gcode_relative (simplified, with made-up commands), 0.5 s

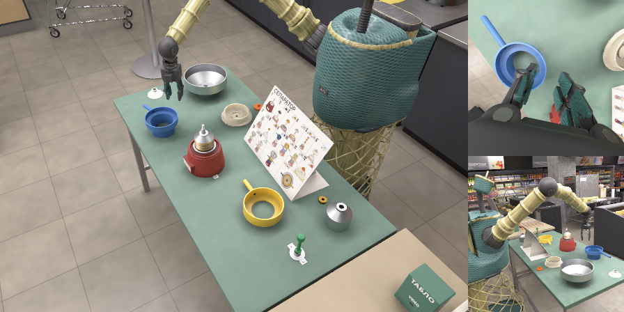R 797 -335 200, 0 1 -100, -77 64 1, 42. Base. Camera 1262 998 1192, -36 -61 -71, -86 50 0

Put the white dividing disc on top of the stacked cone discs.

G91 G1 X-0.1 Y-114.6 Z-37.3
